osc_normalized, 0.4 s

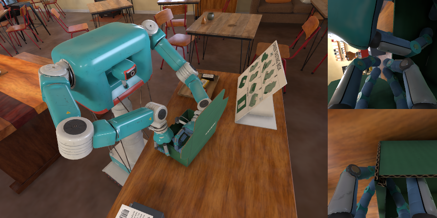R 444 -120 31, 21 -2 -98, 73 67 14, 18, tips 0 -16 121, 18 0 121, 0 15 121, -15 0 120. L 509 -123 94, -5 -94 -33, -68 27 -68, 10, tips 0 11 122, 13 0 123, 0 -13 123, -10 0 122. Base. Camera 768 -484 719, -49 56 -67, 79 60 -8

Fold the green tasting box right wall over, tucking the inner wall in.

[0.000, 0.000, 0.000, 0.000, 0.000, 0.000, 0.98, 0.000, 0.010, -0.004, -0.019, 0.000, -0.010, 0.000, -0.013, -0.009, 0.013, 0.000, -0.008, 0.002, 0.012, -0.006, 0.000, 0.000, 0.000, 0.67, 0.000, 0.021, 0.001, 0.000, 0.000, 0.000, 0.000, 0.000, 0.000, -0.032, 0.000, -0.002, 0.000, 0.000, 0.000]
